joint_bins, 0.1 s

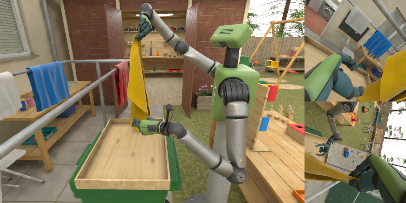R joints 120 -1 -58 35 126 -95 -107, 547 105 1487, 47 58 -66, -84 53 -13, 0, tips 16 35 126, 25 49 125, 4 52 126, -10 43 56, -22 42 50. L joints -9 18 22 133 53 -51 62, 482 264 1080, 56 -81 -20, -82 -57 -1, 52, tips 15 -13 124, 24 -80 125, 6 -80 125, -10 -40 66, -22 -39 59. Camera 217 979 1473, 26 -90 -36, -96 -27 -1

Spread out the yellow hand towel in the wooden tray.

128 128 128 128 128 128 128 0 128 128 128 128 128 128 128 128 128 128 128 128 128 128 128 128 128 128 128 128 128 128 138 128 128 128 128 128 128 128 128 128 128 128 128 128 128 128
